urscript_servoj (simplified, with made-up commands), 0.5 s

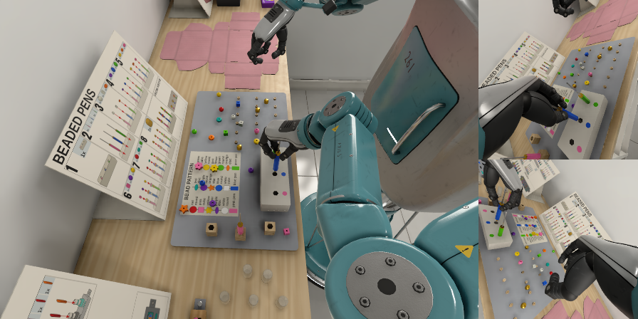R joints 23 46 -17 139 50 -90 20, 388 -209 212, 0 0 -100, 87 50 0, 15, tips 17 26 106, 17 68 108, 6 44 74. L joints 85 32 -108 132 30 -72 84, 360 40 143, 0 0 -100, -86 50 0, 4, tips 15 -38 124, 24 -56 125, 6 -58 125. Torso joints 358. Base. Camera 438 398 660, 2 -55 -84, -100 -3 -1
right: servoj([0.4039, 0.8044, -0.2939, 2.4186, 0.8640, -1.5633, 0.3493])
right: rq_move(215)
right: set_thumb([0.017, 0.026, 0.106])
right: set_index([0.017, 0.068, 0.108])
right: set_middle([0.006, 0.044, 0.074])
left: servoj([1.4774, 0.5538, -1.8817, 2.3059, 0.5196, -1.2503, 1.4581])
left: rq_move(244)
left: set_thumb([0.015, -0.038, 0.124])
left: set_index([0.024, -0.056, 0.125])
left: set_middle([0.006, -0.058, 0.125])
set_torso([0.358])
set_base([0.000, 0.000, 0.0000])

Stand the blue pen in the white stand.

left: servoj([1.4203, 0.5520, -1.9095, 2.2623, 0.4486, -1.2175, 1.4531])
left: rq_move(255)
left: set_thumb([0.016, -0.043, 0.123])
left: set_index([0.023, -0.053, 0.124])
left: set_middle([0.006, -0.055, 0.123])
